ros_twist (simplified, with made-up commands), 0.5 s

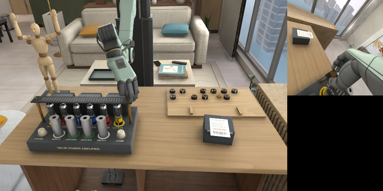R 736 54 211, 0 -1 -100, 86 51 -1, 29, tips 20 32 148, 31 80 150, 8 80 150, -13 49 80. Base. Camera 1511 185 703, -84 -7 -53, -6 100 -4

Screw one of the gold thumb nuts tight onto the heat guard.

twist: {linear: {x: -0.001, y: 0.000, z: -0.004}, angular: {x: 0.00, y: -0.01, z: 0.71}}
gripper: {position: 0.015}
thumb: {thumb_x: -0.001, thumb_y: 0.016, thumb_z: 0.001}
index: {index_x: 0.000, index_y: -0.017, index_z: 0.001}
middle: {middle_x: -0.001, middle_y: -0.018, middle_z: 0.000}
ring: {ring_x: 0.000, ring_y: 0.000, ring_z: 0.000}
cmd_vel: {linear: {x: 0.000, y: 0.000}, angular: {z: 0.000}}
